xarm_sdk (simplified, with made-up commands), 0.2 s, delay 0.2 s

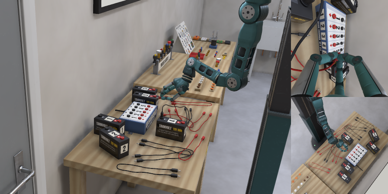R 478 -52 169, 78 15 -60, 59 -47 65, 3, tips 0 -14 152, 1 1 149, -13 7 152. Base. Camera 99 1633 888, 25 -89 -39, -95 -30 6
arm.set_servo_cartesian([477.7, -52.3, 169.4, 132.8, -27.5, 77.8])
arm.set_gripper_position(17)
arm.move_thumb(0.0, -13.7, 151.6)
arm.move_index(0.9, 0.5, 148.7)
arm.move_middle(-12.6, 7.3, 151.6)
base.move(0.0, 0.0, 0.0)

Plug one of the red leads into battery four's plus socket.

arm.set_servo_cartesian([500.1, -2.9, 220.9, 126.1, -7.4, 100.7])
arm.set_gripper_position(0)
arm.move_thumb(0.0, -4.7, 147.6)
arm.move_index(-5.2, -3.0, 144.7)
arm.move_middle(-1.1, 0.8, 145.6)
base.move(0.1, 0.0, 0.0)
